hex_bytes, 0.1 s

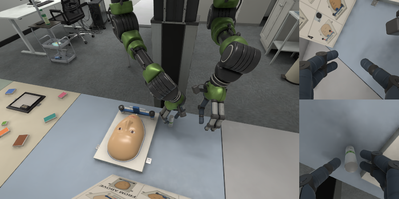R 79 561 409, -5 100 -1, -92 -5 -39, 34, tips 0 -24 145, 12 28 146, -12 26 146. L 179 438 292, -21 80 -57, -18 54 82, 40, tips 0 29 145, 12 -28 147, -12 -28 146. Base. Camera 1425, -3 72 69, 100 5 0

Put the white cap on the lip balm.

800800800800800800BDF8008008008007E57F68007F37F3800800800800800800ADB800800800800800800800800800800800800
